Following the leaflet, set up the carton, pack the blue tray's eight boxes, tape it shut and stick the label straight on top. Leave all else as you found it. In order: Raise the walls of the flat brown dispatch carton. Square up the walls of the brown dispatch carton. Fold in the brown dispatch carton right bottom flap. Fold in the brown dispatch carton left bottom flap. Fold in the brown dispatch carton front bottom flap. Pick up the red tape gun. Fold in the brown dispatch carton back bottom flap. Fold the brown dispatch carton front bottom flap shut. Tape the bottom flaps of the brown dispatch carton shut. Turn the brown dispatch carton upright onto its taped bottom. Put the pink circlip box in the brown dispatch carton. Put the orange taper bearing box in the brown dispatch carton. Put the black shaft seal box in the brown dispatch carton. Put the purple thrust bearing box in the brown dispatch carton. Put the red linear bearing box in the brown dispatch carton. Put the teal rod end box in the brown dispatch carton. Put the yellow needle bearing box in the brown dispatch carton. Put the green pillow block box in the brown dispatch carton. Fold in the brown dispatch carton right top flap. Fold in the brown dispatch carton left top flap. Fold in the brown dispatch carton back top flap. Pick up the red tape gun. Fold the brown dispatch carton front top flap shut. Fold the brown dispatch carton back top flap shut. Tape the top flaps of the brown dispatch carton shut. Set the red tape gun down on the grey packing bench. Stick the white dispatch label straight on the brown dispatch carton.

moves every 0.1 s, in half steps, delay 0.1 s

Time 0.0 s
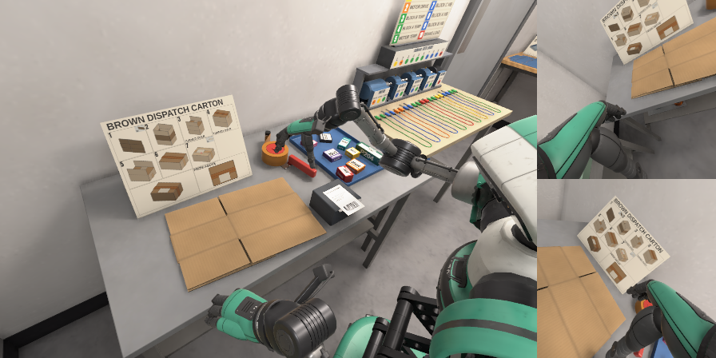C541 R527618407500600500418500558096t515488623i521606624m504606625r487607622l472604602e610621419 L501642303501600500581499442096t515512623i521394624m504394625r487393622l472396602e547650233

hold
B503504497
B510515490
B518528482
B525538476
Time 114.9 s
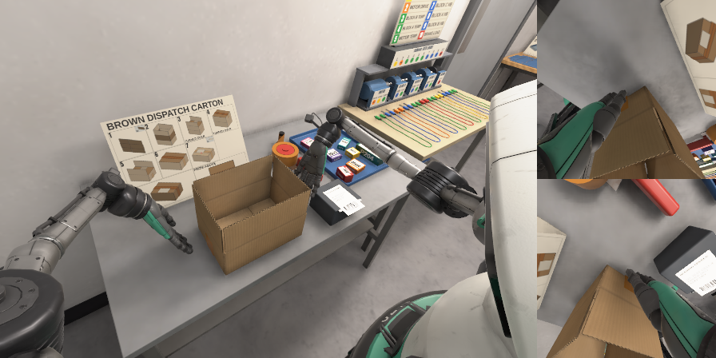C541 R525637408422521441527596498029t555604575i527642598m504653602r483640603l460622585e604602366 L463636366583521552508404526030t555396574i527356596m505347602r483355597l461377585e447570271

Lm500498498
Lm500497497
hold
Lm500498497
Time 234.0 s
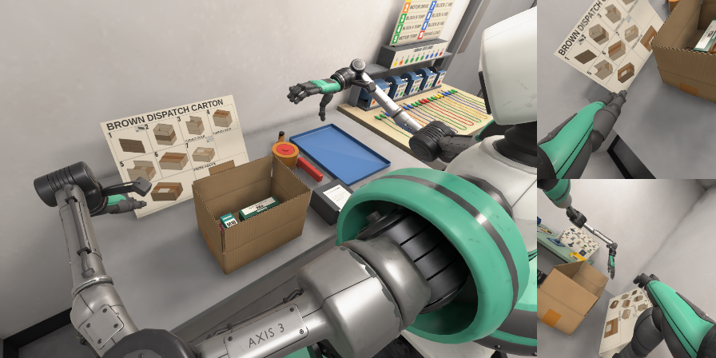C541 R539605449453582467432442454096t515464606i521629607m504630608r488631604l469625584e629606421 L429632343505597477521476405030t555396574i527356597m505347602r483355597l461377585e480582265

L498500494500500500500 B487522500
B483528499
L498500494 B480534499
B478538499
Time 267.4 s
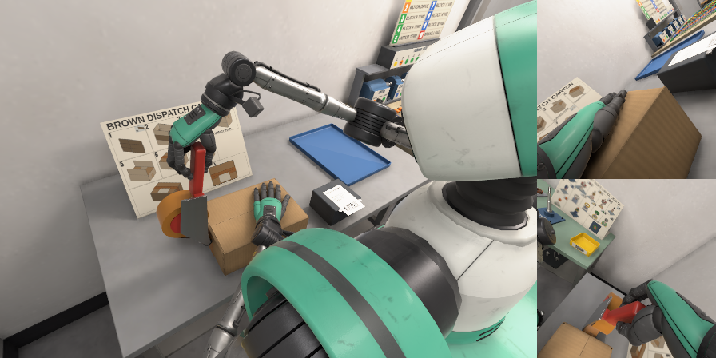C541 R469595360499600499413499450016t516530624i523561625m506562624r490543556l478542551e565577393 L515662386501591542497542409030t555396574i526357597m504346602r482355598l460377585e481633265

R526470517493500511500
R543478529489502519500
R554486536488502520500 Li497507507
R555494538488500520500
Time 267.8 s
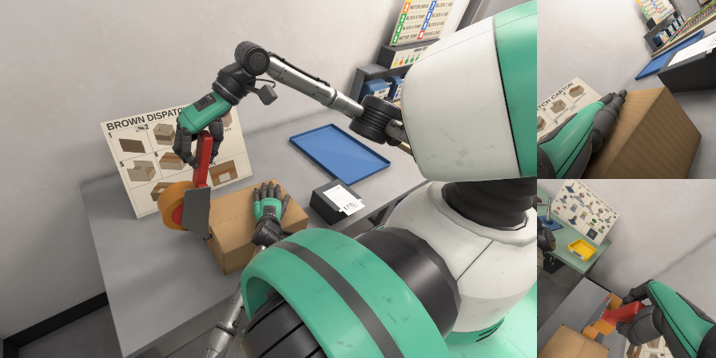C541 R473589363491599495414489450016t515530624i523561625m506561624r490543556l478542551e571579397 L515662386501591542497542409030t556396574i526357597m504346602r482355597l460377585e481633266

R554498536488498520500
R553502535486500518500
R553504535488500517500
R553506535491500515500
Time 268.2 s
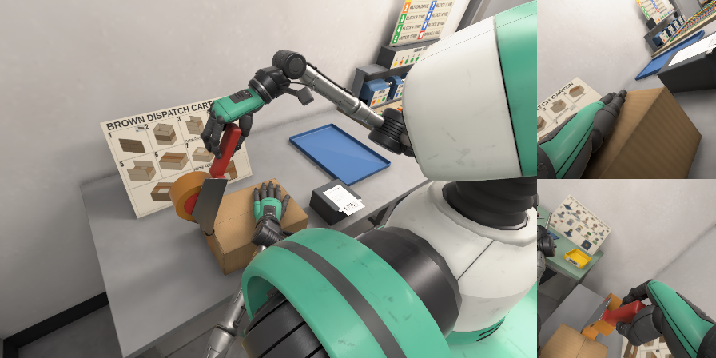C541 R484588370475596485417471452016t516530624i523561625m506561624r490543556l478542551e588589401 L515662386501591542497542409030t555396574i526357597m504346602r482355597l460377585e481633265

R554508534491498515500t502531487i498483494m499486495
R557510537491498512500 L493504501
R562512540491500512500 L493476501m501506506
R553510535493500508500 L494448502
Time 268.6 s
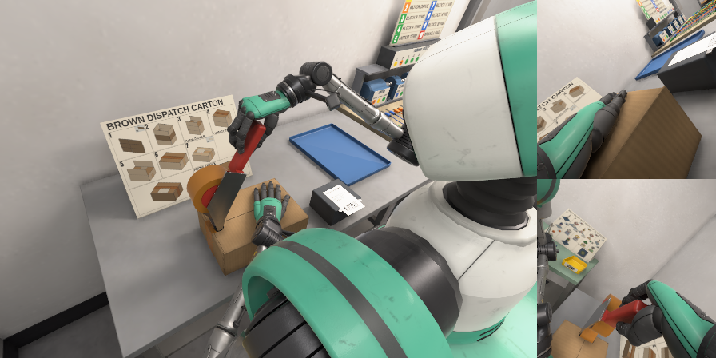C541 R495589376464591479421458455016t515530624i524560625m506561624r490543556l478542551e603597401 L515662385501591541497541409030t555396575i526357597m504347602r482355598l460377585e481633266

R529508518 L497428502494498499500t501500499i499504503m500502502r500500499
R509504505 L504434482494506499500i502495495m499496496r500499499
R503502500500500500500 L509460450491522502500i503494494m499495495
R504502502 L512480427490534503500i502495495
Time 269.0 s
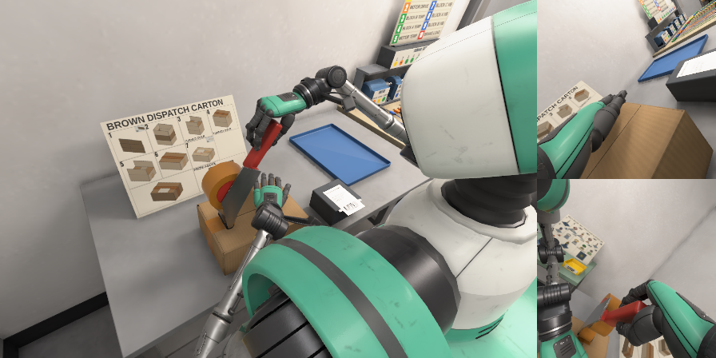C541 R503591381460588476423453456016t515530624i524560625m506561624r490543556l478542551e612600399 L515650384501593537497537407025t555396575i524362602m505350606r482356598l460377585e477631269

R504502502500500500500 L514486420488538501500i501498497
R504504502 L515486419488538501500
R505504503498498501500e508496501 L517486421488538501500i500499499
R505502503e510498500 L515502432491530502500
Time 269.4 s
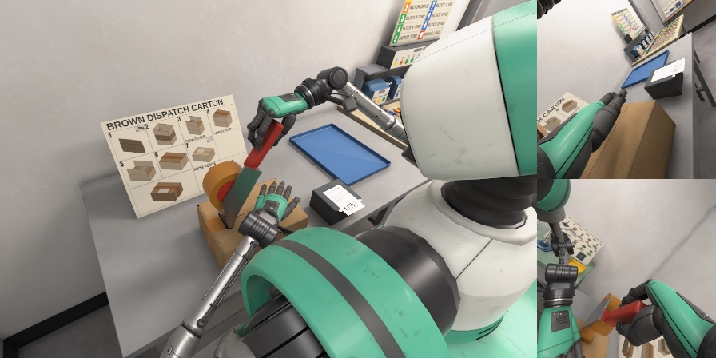C541 R503591382459588476424452457016t515530624i524560625m506561624r490543556l478542551e613600399 L518646368508595530472530409029t556396574i527357597m504347602r482355598l460377585e465620260

R504502502500500500500 L515530448
R504502502500500500500 L512552467500504497500
R507502502 L507558487
R504502502500500500500 L500554497
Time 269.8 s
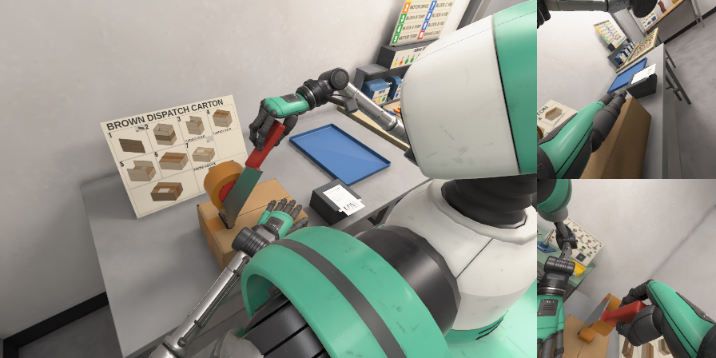C541 R504592382458587474424451457016t515530624i524560625m506561624r490543556l478542551e615600399 L521651357511596525460528412030t556396574i527357596m504347602r482355598l460377585e461614252

L500550500
L500538500
Li500501501m500501501
Li500501502r500501501
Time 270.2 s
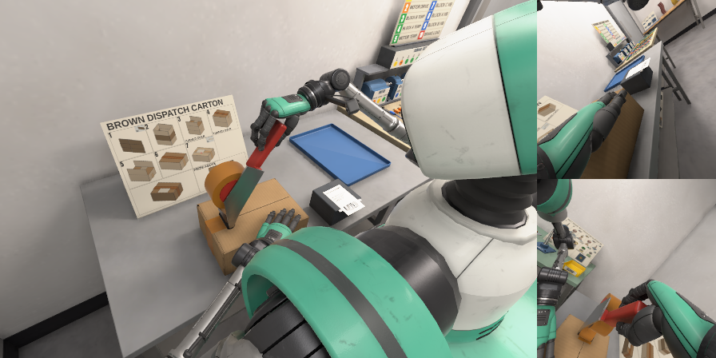C541 R505592382458587474425450457016t515530624i524560625m506561624r490543556l478542551e615601398 L521660356512595527461530413032t556396574i526355595m504344599r482354596l460377585e463616250

Li501501502m501503504
Li501503503m501505505r500502503
R501502502500500500500 Li501503503m501505506r500503504
R502502503 Li501504505m501506507r500503503
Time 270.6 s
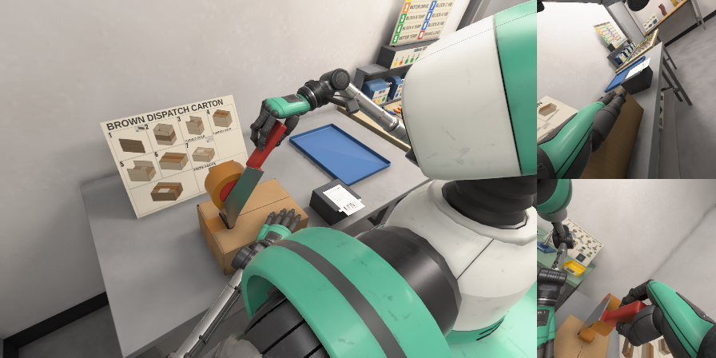C541 R505592382458587474425450457016t515530624i524560625m506561624r490543556l478542551e615601398 L521660356512595528461531413033t556396574i526354594m504343598r482353595l460377585e464616249

R517506512498500501500 Li501503504m501505506r500502502
R540508525497500505500 L499510498i501504505m501506507r500502502
R557510534495500507500 Li501505505m501506507r500504504
R562512537495500507500 Li500505506
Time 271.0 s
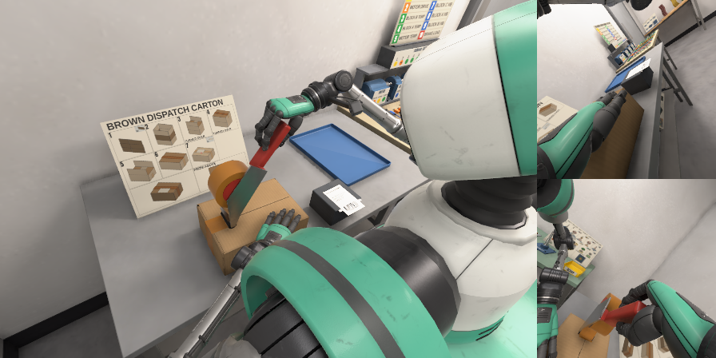C541 R510593386455585473426447458016t515530624i524560625m506561624r490543556l478542551e623603396 L521660357513595529461531413032t556396574i527355595m504344599r482354596l460377585e464616249

R562512537495500507500 Lm501507508
R561512539497498505500 Lm501507508r501504504
R560512537497498505500 Li501505506m501508509r501504505
R560512537495500507500 Lr501503504
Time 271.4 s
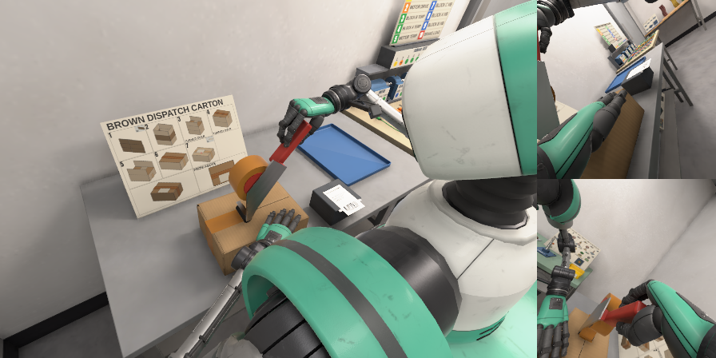C541 R522595392450581470429442460016t515530624i524560625m506561624r490543556l478542551e632604392 L521660357513595529461532414031t556396574i527356596m504345600r482355597l460377585e464616249

R561514539495500507500t502532486m500487494e547494479 Li501504505
R561514539497500505500e544492481 Li501503504m502508509
R561512539497498505500e538494480
R561512539495498507500 Li500504505m502509509r500504504
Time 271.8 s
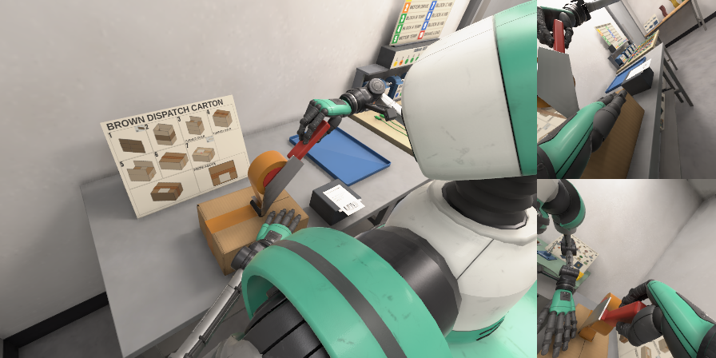C541 R534597400445577467433436462016t515530624i524560625m507561624r490543556l478542551e642603387 L521660357513595529461532414031t556396574i527356596m504345601r482355597l460377585e464616249

R561512539495498507500 Li500505505m501508509
R561514539497500505500 Lm501508509
R561512539497500505500 Li500504503m501509509r500503503
R561512539495500507500 Lm501507507
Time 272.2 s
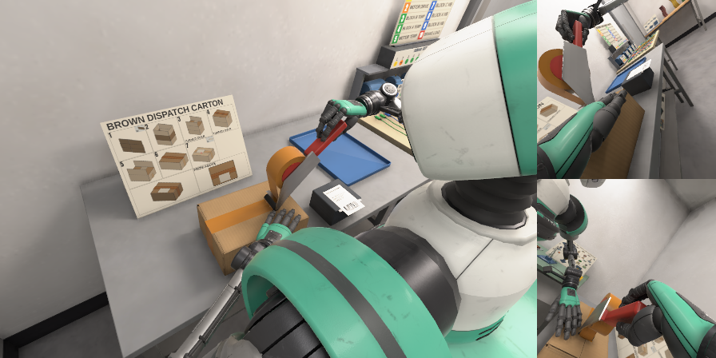C541 R547600407441572465437431464016t515530624i524560625m507561624r490543556l478542551e648603383 L521660357513595530461532414030t556396574i527356597m504346601r482356598l460377585e464616249

R561510539497498505500e515494490 Li501504504
R561506539498498504500e515488496 Li500505505m502509509
R550502532497500505500
R528502519491500512500 Lr501503504
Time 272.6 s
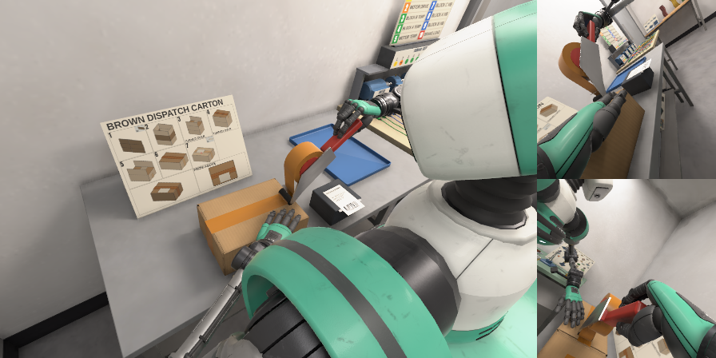C541 R560602415437568463441427466016t515529624i524560625m507561624r490543556l478542551e651603380 L521660357513595529461532414030t556396574i527357596m504346601r482356598l460377585e464616249

R511500507490500516500e479538489 Li500506506
R502498503488500517500t505532487i496483493e466552486
R502494503488500520500t510531487m498483491e463552486 Lr500502503
R502498503488500520500 Lm501509509r500502502
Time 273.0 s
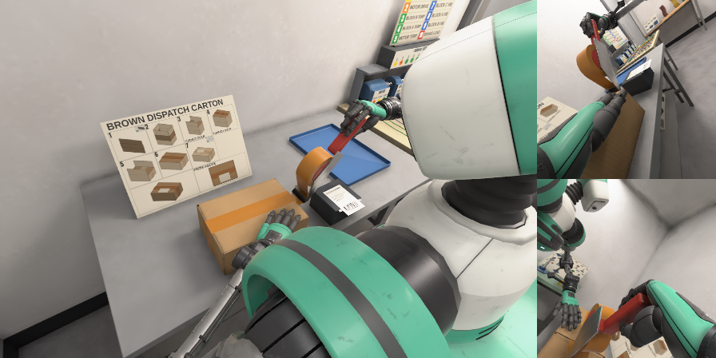C541 R564602418431559459448420471016t510531623i524559625m507564626r490543556l478542551e648609378 L521659357513595530461532414030t556396574i527357597m505346602r483356599l460377585e464616249

R503498500491498517500 Li500506506r500503503
R501498502 Lr500502502
R500498500497500505500 Lr500501501
Rt510531487 Li500505506r500501500
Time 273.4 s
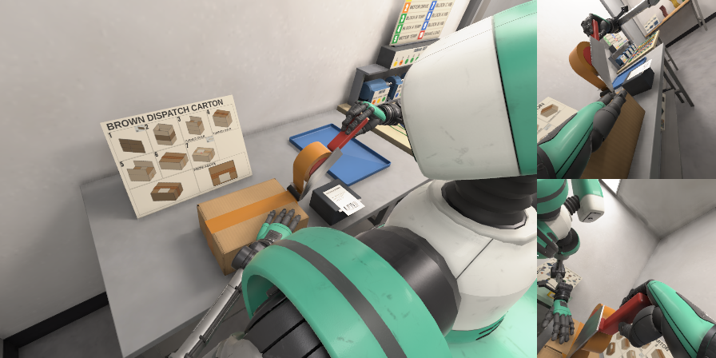C541 R564601418425550456457413475016t512530623i523560625m506563626r490543556l478542551e645614376 L521659357513595530461532414029t556396574i527358598m504347602r483357600l460377585e464616249

R500498500 Lr500501500
R511508507494502505500t510529489i498484494m499485493 Lr500501499
R526526517485508510500t508527490i498485494m499486494e492522481 Li500503504r500500499
R532536518482508509500t507526490m499488494e485532474 Lr500500498
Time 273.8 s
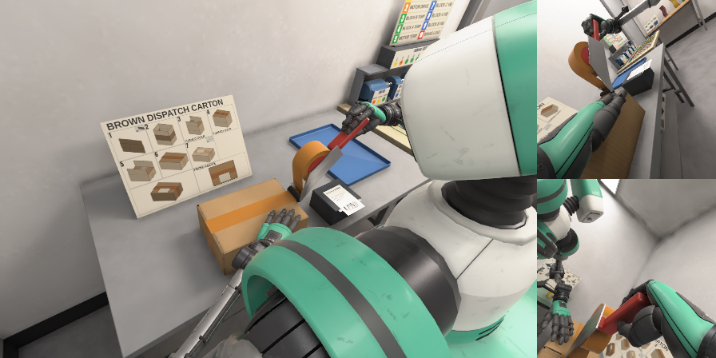C541 R565602418425548455458412477016t515530624i523561626m506562626r490543556l478542551e645615375 L521659357513595530461533414029t556396574i527358598m504347602r483357600l460377585e464616249

R523530510488504507500t505526491m500489494e482530481 Lm501508509r500500498
R510524503t504525491i498485494m500490495e486520488 Li500503503r500500497
R503520500498500504500m500491495 Li500503504m501508509r500499496
R501512502498500504500t503524491i498486494 Li500503503m501508508r500500496
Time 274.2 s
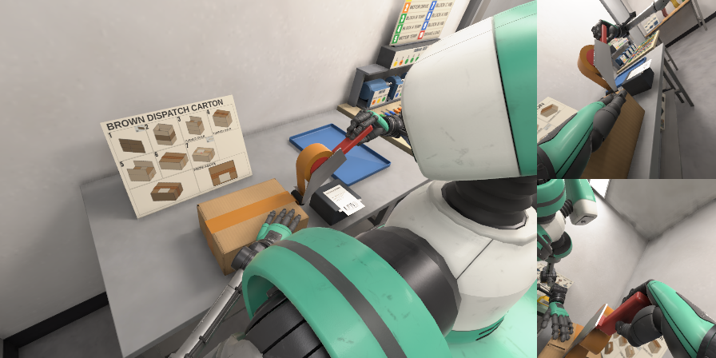C541 R570609420421541455460409486017t517529624i523561626m506560625r490543556l478542551e642620372 L521660357513595530461532414030t556396574i527356597m504346602r482355598l460377585e464616249

R501506502t503524492 Li500503503m501509509r499498496
Lr500498500
R500498500498500504500i498486495 Li500504504r500498500
Rt503524492 Li500505505m501510510r500501502
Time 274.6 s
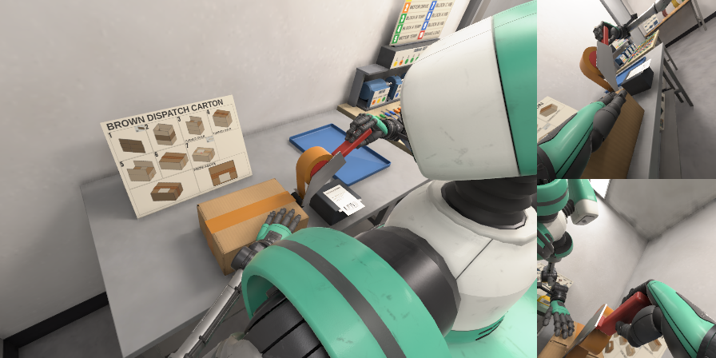C541 R570611421421541455461409486017t517529624i524561625m507561625r490543556l478542551e641621371 L521660357513595529461532414031t556396574i527356596m504345600r482353593l460377585e464616249

Lm501510511r500502503
Lm501511511
Li500505505
R502498499 Li500505506
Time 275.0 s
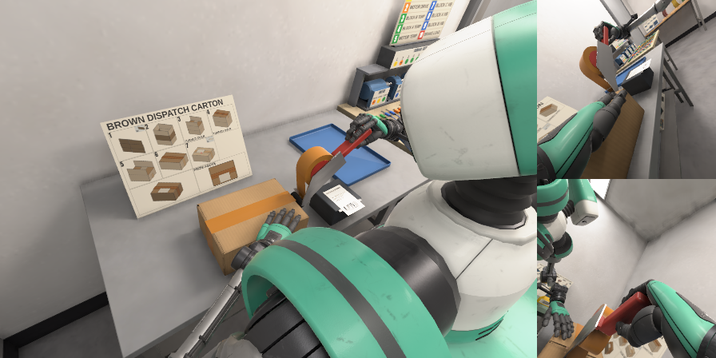C541 R570610420420540455462409487017t516529624i524560625m507561625r490543556l478542551e641621371 L521660357513595529461532414031t556396574i527356596m504346601r482354596l460377585e464616249

Li500505506
hold
R500498500497500502500
Lm501511511
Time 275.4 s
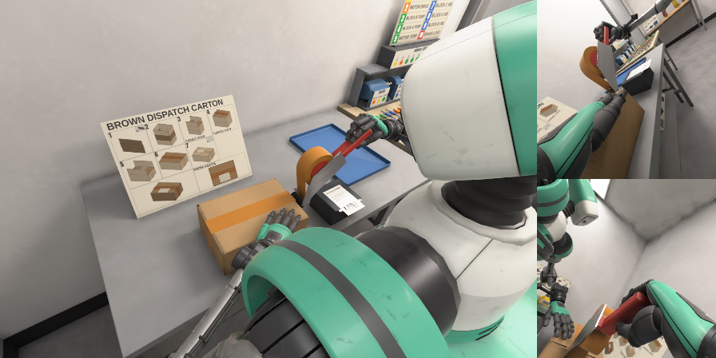C541 R570610420420540454462409487017t516529624i524560625m507561625r490543556l478542551e641621371 L521660357513595529461532414030t556396574i527357597m504346601r482355597l460377585e464616249

R498498501498500504500t504527490i497485494m499490494
R497494502505496506500t504530489i497484494m499488494
R495492504507494509500 Lm502511511
R494494502503496513500i497483493
R494502499494498515500
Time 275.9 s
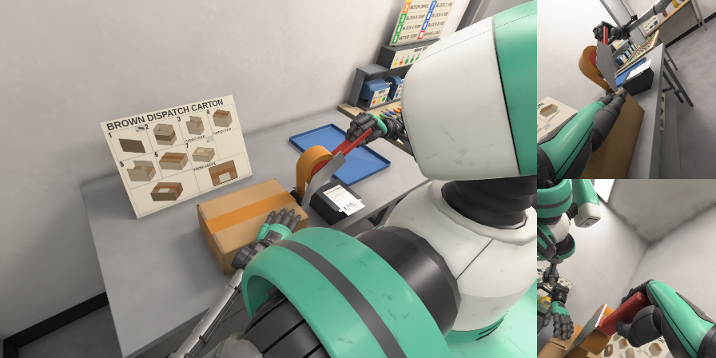C541 R570610421420539454464408483017t516529624i524560625m506561625r490543556l478542551e640621372 L521660357513595529461532414030t556396574i527357597m504346601r482355597l460377585e464616249

R496504498489500519500 Li500505505
R496504498489500519500
R496512498491500515500t506532488i497486494 Lm501512512
R493524498
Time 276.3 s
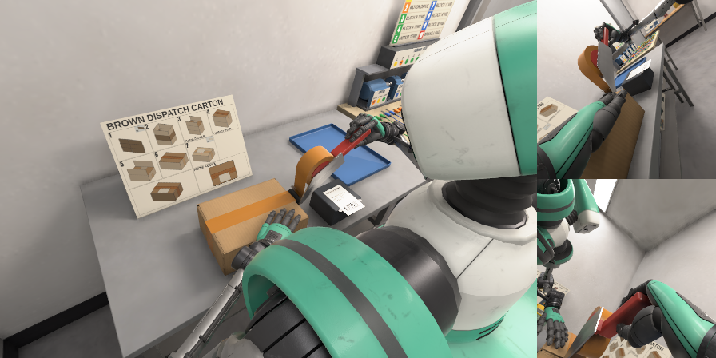C541 R569610421417530453473405486017t513527624i524558624m506560625r490543556l478542551e637623372 L522659357513595530461532414030t556396574i527357597m504346601r482355597l460377585e464616249

R489534493497498505500 Li501504504
R484536490498498501500t510533488i498488495
R485524491
hold
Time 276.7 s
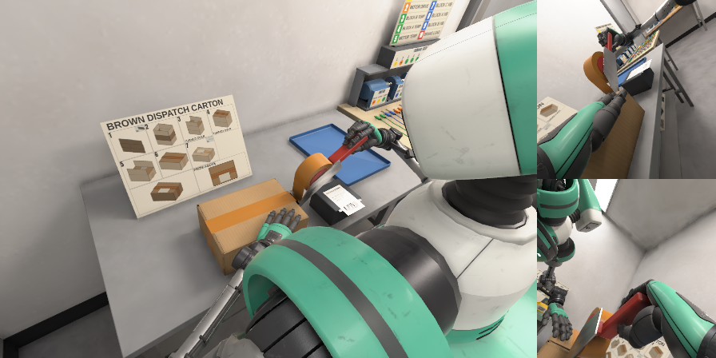C541 R568616420418531453472405486017t512527624i523557624m506560625r490543556l478542551e635625371 L522659357513595530461532414030t556396574i527357597m504346602r482355597l460377585e464616249

Li501504505m502512512
hold
R492496496495500507500
R481484489499502498500t511532488i497489496m499489494e511498494
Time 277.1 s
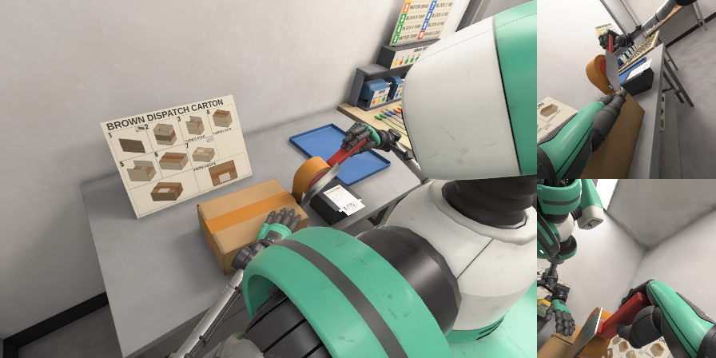C541 R568618420418533453471406485017t513527624i524557624m506560625r490543556l478542551e635625371 L521659357513595530461532414030t556396574i527357597m504346602r482355597l460377585e464616249

R470470481500504490500 Li500504504
R461462477500506484500
R460462475500506484500
R452460472506502482500t510531489i499489496m499491495
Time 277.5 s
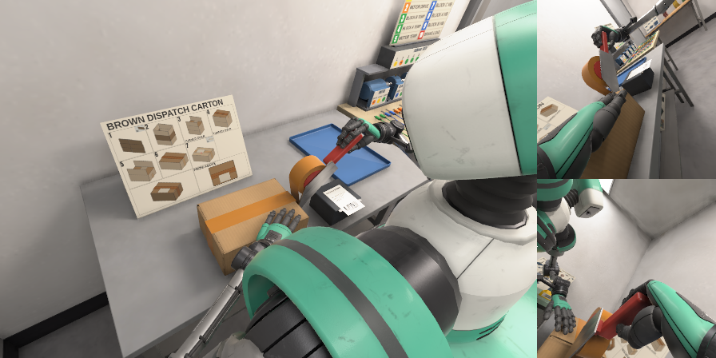C541 R563613417422545458458411483018t514526624i523558624m506559625r490543556l478542551e640623370 L522659357513595530461532414030t556396574i527357597m504346602r482355597l460377585e464616249

R447458468511500479500
R443456466513500474500
R446462466513500477500
R463476476507500489500
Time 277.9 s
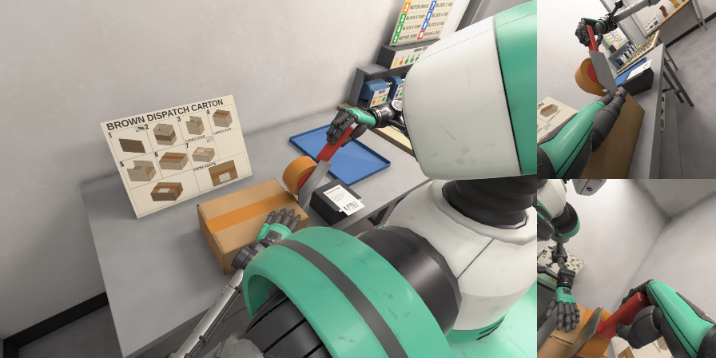C541 R552604411435568465438427473018t514526624i524558624m506560625r490543556l478542551e644615375 L521659357513595530461532414030t556396574i527357597m504346602r482355597l460377585e464616249

R484488490500500500500 Li500503504
R495496497 L498514497
hold
R497496500497500505500t510535487i497488495m500489494 Li500504504m501513512
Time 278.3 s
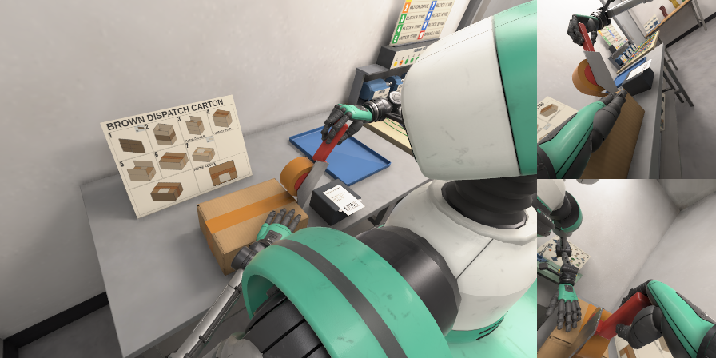C541 R550603410437570467436429471018t514526624i524558624m506560625r490543556l478542551e644614376 L521659357513595530461532414030t556396574i527356597m505346602r482355597l460377585e464616249

R501488507503496495500t510537485i497486494m500488493e503478520 Li500505505
R502476519512492483500e498456542 Li500504504
R490468533517492476500t509538484e479448557 Li500503503
R473468544519494472500t504536484i497483493e457450565 L498512497
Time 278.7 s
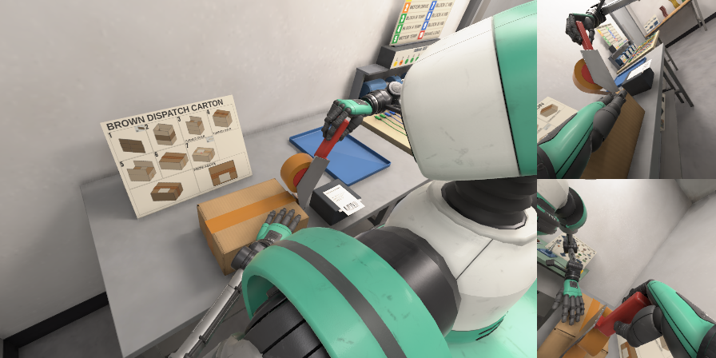C541 R550601412446578469431438464016t520528624i523560625m506558624r490543556l478542551e645609381 L521659357513595530461532414030t556396574i527357597m504347602r482355597l460377585e464616249

R458472551519496472500t502536485e436454568 L498496497
R452474556521496471500e421458565 L496476495
R458480553521490475500 L498462497i500502502e482488516
R470488546524484479500t500535485m499490495 L493452495i500498498m501509507
